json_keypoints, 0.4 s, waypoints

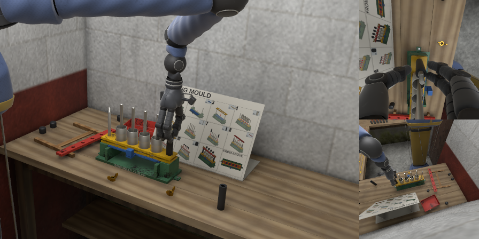R 655 -376 173, -4 -3 -100, -99 -11 4, 37, tips 0 -30 176, 15 29 178, -15 29 178. Base. Camera -565 -1238 860, 76 52 -39, 58 -81 6
{"arm": {"points": [659.5, -372.9, 293.1, 682.9, -372.7, 172.1, 626.6, -379.1, 174.5], "thumb": [0.0, -30.3, 176.1], "index": [15.2, 29.3, 178.2], "middle": [-15.2, 28.7, 178.0]}, "base": [0.0, 0.0, 0.000]}

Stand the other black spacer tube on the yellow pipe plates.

{"arm": {"points": [651.7, -406.9, 348.7, 675.5, -406.7, 227.7, 618.4, -413.1, 230.1], "thumb": [0.0, -30.6, 176.1], "index": [15.2, 30.2, 178.1], "middle": [-15.2, 29.1, 178.1]}}
